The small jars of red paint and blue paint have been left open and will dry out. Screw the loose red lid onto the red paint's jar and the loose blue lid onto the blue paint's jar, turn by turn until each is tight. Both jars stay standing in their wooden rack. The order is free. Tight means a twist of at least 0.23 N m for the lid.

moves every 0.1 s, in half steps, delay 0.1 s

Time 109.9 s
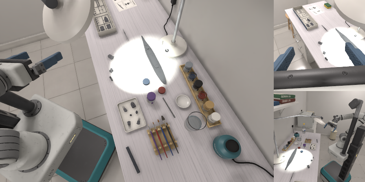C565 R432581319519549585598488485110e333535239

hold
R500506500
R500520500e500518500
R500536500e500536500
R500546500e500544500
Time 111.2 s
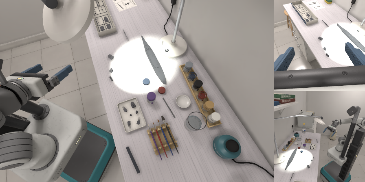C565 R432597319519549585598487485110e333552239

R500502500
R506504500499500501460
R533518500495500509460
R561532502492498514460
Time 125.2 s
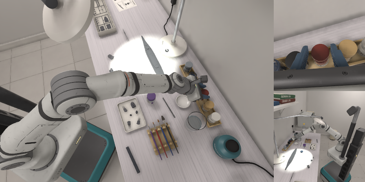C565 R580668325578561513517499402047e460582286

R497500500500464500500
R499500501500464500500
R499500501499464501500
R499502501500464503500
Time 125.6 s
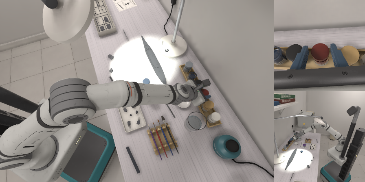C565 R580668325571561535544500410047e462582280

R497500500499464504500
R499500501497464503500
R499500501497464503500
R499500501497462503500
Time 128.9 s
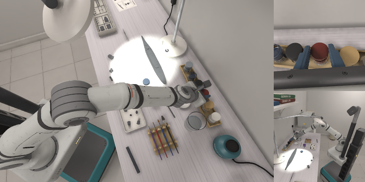C565 R580668325574561527535500406038e461582284

R501520499502536504500
R500520497502538504500
R500520497500538503500
R500520497500536503500
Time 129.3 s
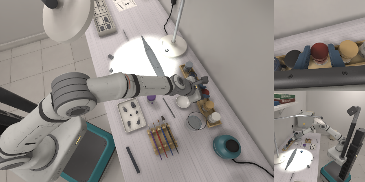C565 R580668324579561506508499400038e460584290

R501518496503536503500
R501518496503538503500
R501518496503538503500
R501518496502538504500
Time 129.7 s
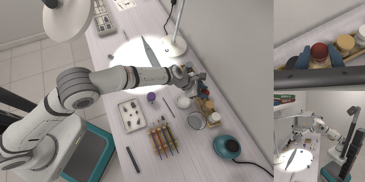C565 R580668324578561485481500402038e461589296

R501518496503538503500
R501518496501536501500
R501518496501536501500
R501520496501532501500
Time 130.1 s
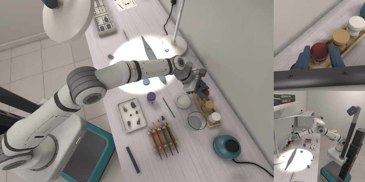C565 R580668324572561467458500409038e462596300

R501518496501524501500
R501508496501514501500
R500500497500506500510
R500498497499502499509
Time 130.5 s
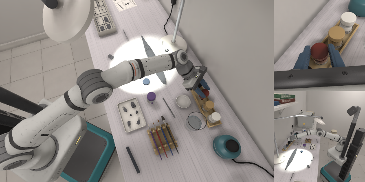C565 R580668323565562455443500418038e464605304

hold
hold
hold
hold
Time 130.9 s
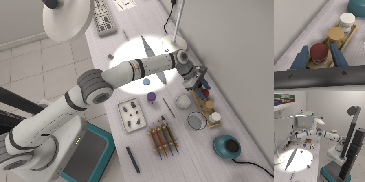C565 R580668323565561454442500418047e464605304

R503500503500490500500
R504500504500480500500
R503498503500472500500
R503498503500466500500
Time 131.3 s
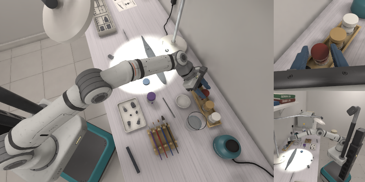C565 R580668324569561461451500413047e463599302

R501498501500464500500
R500500503500464500500
R500500503500464500500
R501500501500464500500
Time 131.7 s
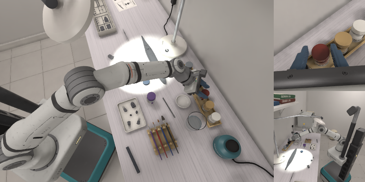C565 R581668324576561478472500404047e461591297

R499500501500464500500
R499500501500464500500
R500498503500464500500
R499498501499464501500
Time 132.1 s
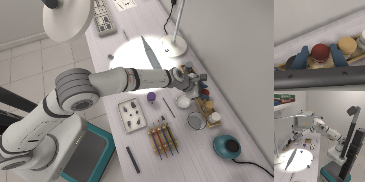C565 R581668325579561502503500400047e460584289

R499500501499464501500
R499500501500464500500
R499500501500464500500
R499498501500464500500
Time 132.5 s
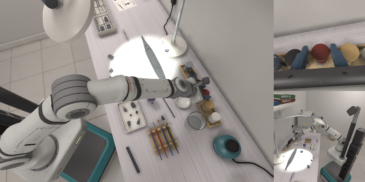C565 R581668325576561521526500404047e461582285

R499500501499464501500
R499502501499464501500
R500500500499464501500
R499500501497464503500
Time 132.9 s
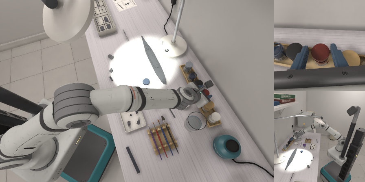C565 R581668326566561543554500416047e464584278

R499500501497464503500
R499500501497464503500
R500498500497464503500
R499498501497464503500
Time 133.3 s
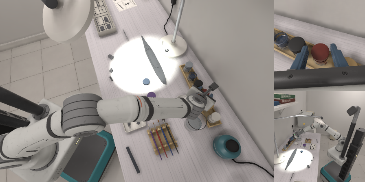C565 R581668326551564558575500434047e469590274

R499500499496466502500
R497500500496466502500
R499500501496464502500
R500500500496466502500
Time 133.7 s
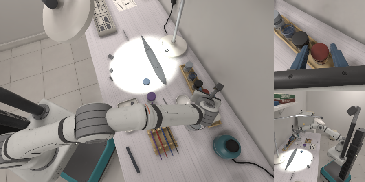C565 R580668326533566567590500456047e474600271

R500500500497472503500
R497500500499480501500
hold
hold
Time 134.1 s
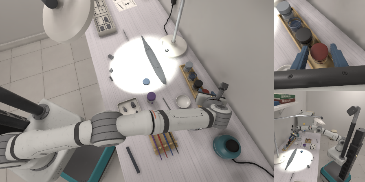C565 R580668326519568571597500474047e478611270

hold
R500500500500500500460
R500498500500500500460
R500498500500500500460
R500500500500500500460
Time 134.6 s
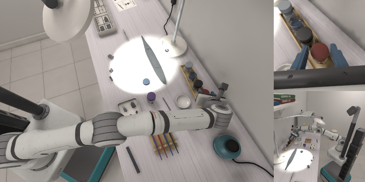C565 R580668326519568571597500474041e478611270

R500500500500500500490
R500500500500500500490
R499508501499500501490
R499524501496500502500
R499530501496504502500
